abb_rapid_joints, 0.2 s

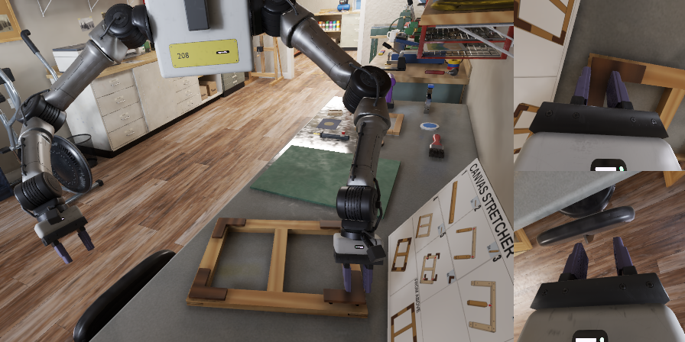R joints 31 50 -53 86 74 -45 149, 539 -305 101, 36 43 -83, 77 -64 0, 43. L joints 53 38 -82 59 59 -35 -156, 645 344 57, 47 -7 -88, -14 -99 0, 29. Torso joints 526. Camera 1114 168 615, -87 -3 -49, 1 100 -8
T_ROB_R: MoveAbsJ [31.4,49.8,-53.3,85.7,74.0,-44.7,148.8], vmax, fine, tool0;
T_ROB_R: g_MoveTo 42.6;
T_ROB_L: MoveAbsJ [52.7,38.2,-82.0,59.3,59.1,-35.3,-155.9], vmax, fine, tool0;
T_ROB_L: g_MoveTo 28.6;
Set_torso [526.0];

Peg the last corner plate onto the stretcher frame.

T_ROB_L: MoveAbsJ [52.5,37.9,-82.0,58.8,59.3,-34.9,-156.3], vmax, fine, tool0;
T_ROB_L: g_MoveTo 0.6;
